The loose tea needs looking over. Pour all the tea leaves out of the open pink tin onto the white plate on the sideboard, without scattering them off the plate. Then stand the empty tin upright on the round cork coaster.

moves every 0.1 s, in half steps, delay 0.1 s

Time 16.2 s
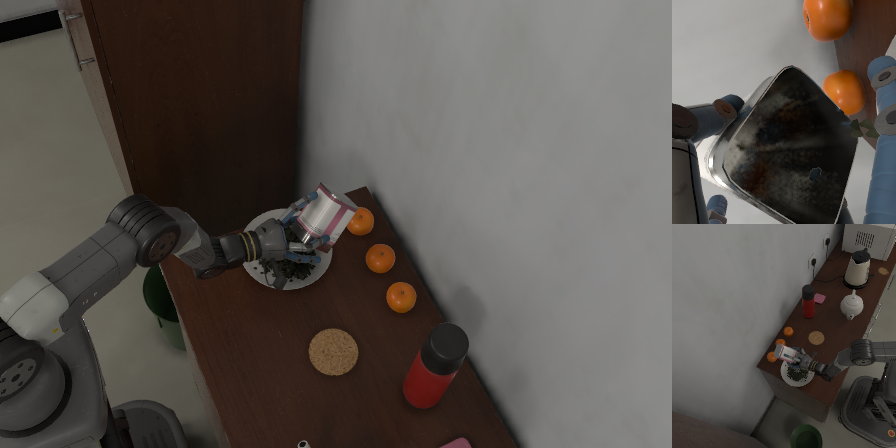C558 R517813444591509541459544580067t500457623i576500622m500537623r424500622e447745396

R475498530509500494500
R478498516511500494500
R485496505511500494500
R490498500508500497500
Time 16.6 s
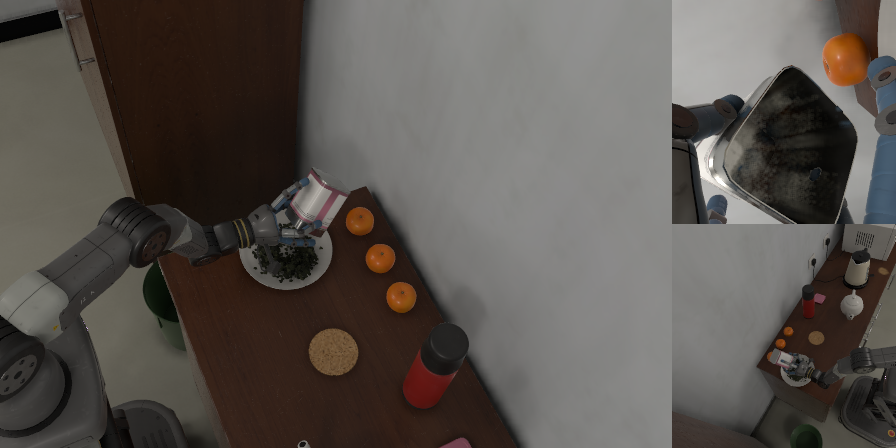C558 R512813452591502541461539584067t500457623i576500622m500537623r424500622e442753399

hold
hold
hold
R499492496489500498500
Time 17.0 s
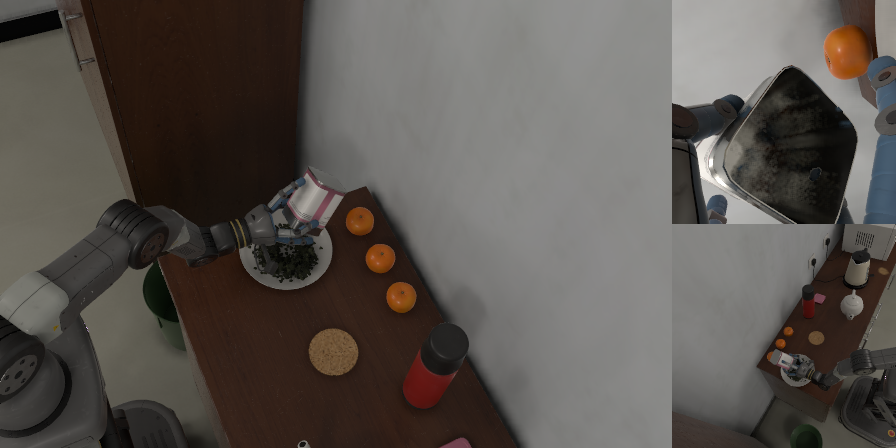C558 R512813452591500541462538584067t500457623i576500622m500537623r424500622e441753399

R501486492479502495500
R504484485468504493500
R504484477460504492500
R507484466452504492500
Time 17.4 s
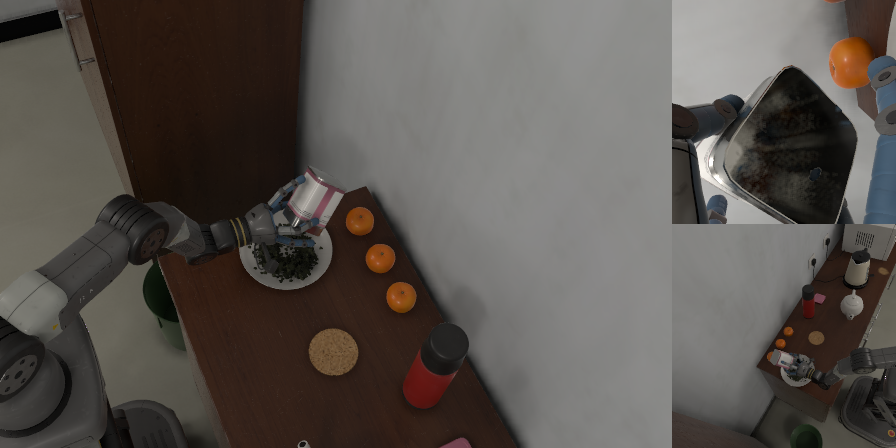C558 R512811451592503540464551578067t500457623i576500622m500537623r424500622e442749400

R510484460446504491500
R511486454442502491500
R510490450440500492500
R510490450440498493500
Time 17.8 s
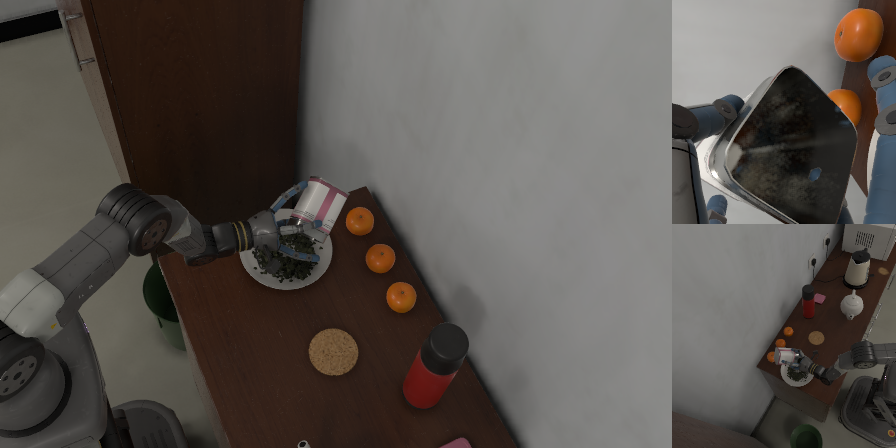C558 R514809443593512535470580552067t500457623i576500622m500537623r424500622e445739398

R512492447442498493500
R513492445442496493500
R513492443442494495500
R513492443441492497500
